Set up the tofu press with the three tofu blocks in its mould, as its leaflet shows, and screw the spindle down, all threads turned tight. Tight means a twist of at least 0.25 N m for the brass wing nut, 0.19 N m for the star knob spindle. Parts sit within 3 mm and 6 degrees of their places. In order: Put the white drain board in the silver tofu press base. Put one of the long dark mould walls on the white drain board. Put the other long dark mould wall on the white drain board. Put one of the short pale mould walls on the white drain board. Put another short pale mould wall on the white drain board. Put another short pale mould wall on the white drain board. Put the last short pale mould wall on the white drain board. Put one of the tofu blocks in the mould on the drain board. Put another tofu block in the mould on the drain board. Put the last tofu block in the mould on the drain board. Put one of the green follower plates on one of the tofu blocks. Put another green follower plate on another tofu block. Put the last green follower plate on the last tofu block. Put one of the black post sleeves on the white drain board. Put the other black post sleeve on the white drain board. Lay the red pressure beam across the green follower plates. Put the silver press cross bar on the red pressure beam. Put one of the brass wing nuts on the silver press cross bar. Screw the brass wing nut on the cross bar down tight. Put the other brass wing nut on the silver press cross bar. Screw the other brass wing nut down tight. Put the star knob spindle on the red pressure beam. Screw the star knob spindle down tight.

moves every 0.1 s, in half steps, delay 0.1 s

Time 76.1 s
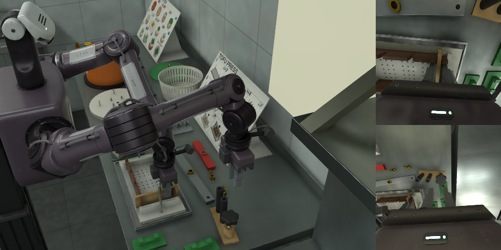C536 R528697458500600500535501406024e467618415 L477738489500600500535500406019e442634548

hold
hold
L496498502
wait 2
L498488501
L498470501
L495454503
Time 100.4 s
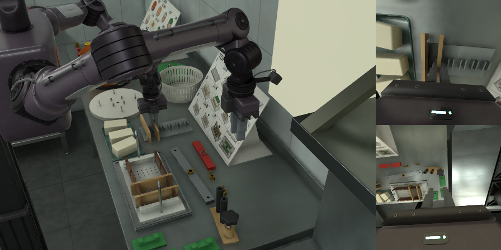C536 R528656458500600500535500406024e467577415 L459740591500600500594500533006e404626617

L502442478500512500500
L509442454500526500500
L516448430500540500500
L522454411501552502500
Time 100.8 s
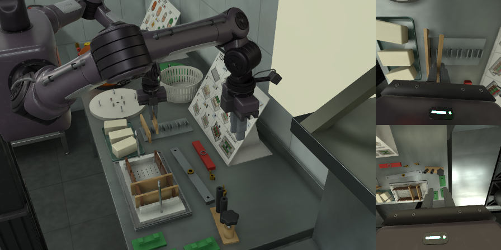C536 R528656458500600500535500406024e467577415 L461728584500600500598500518006e407620616

L524458401501558502500e566478462
L522460395500560500500e569478451
L519464396500560500500e565478449
L507472396497562499500e558484448
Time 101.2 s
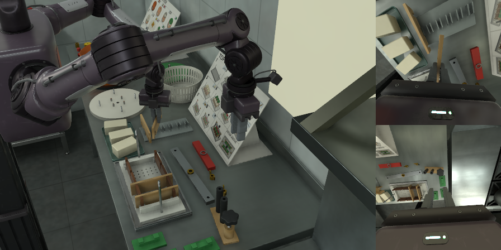C536 R528657458500600500535500406024e467578415 L466719561500600501597500474006e421615606

L493484395497562499500e555494443
L481498394500562500500e554498441
L474506393500564500500e554502432
L470508394499562498500
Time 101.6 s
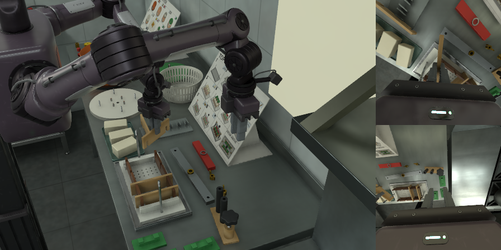C536 R528656458500600500535500406024e467577415 L464716538500600501573501432006e433614593

L469510401497558499500
L474512419498548501500
L482516442500534500500
L489518472499520498500
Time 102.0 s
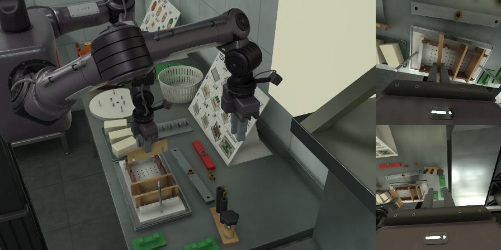C536 R528657458500600500535501406024e467577415 L459719517500600500540500408006e441616579

L493518492
L496514502
L499510503
L498506501
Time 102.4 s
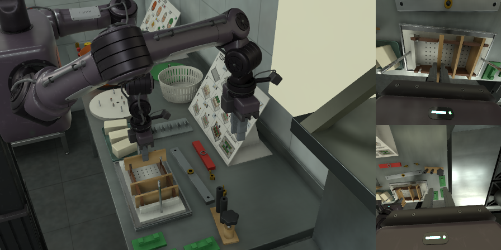C536 R528656458500600500535500406024e467577415 L458723515500600500534500406006e441619578

hold
hold
hold
hold
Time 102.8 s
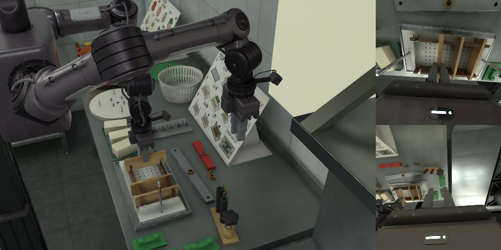C536 R528657458500600500535501406024e467577415 L458724515500600500535500406006e441619578

hold
L497498504
hold
hold
hold
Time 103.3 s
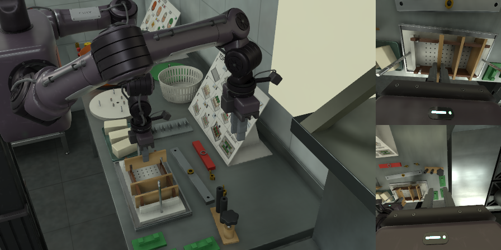C536 R528657458500600500535501406024e467577415 L458724515500600500535500406006e441619578

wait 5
L496500502
hold
L496502502
L496506502
L497508499
L497508499
